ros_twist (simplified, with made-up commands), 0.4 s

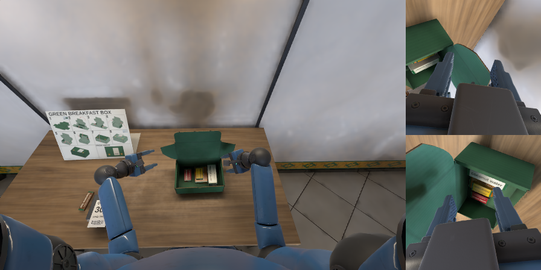R 485 -118 169, 34 41 -85, -82 -31 -48, 59. L 510 245 179, 65 -52 -56, 72 18 67, 59. Base. Camera 106 0 880, 62 0 -79, 0 -100 0

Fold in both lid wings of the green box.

right_twist: {linear: {x: 0.035, y: -0.099, z: 0.025}, angular: {x: 0.77, y: 0.02, z: -0.80}}
right_gripper: {position: 0.059}
left_twist: {linear: {x: 0.061, y: 0.025, z: 0.005}, angular: {x: -0.91, y: 0.17, z: 0.64}}
left_gripper: {position: 0.059}
cmd_vel: {linear: {x: 0.000, y: 0.000}, angular: {z: 0.000}}
